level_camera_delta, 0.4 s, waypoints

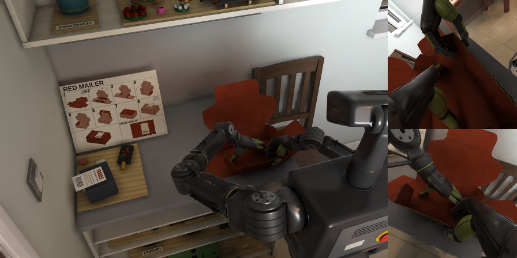R 281 957 886, -35 93 -13, -29 2 96, 27, tips 15 26 124, 21 68 125, 4 67 125, -13 67 122, -28 69 109. L 192 1016 942, 1 100 2, -94 2 -34, 96, tips 15 37 106, 21 -130 107, 4 -131 108, -13 -131 105, -30 -124 85. Base. Camera 1794, -2 66 75, 100 3 0

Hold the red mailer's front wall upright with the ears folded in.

R498500510495500498492t500500500i500492500m500492500r500490500l500492500 L499508497498501502500t500499500i500500500m501504503r500500500l500499499 B500500500
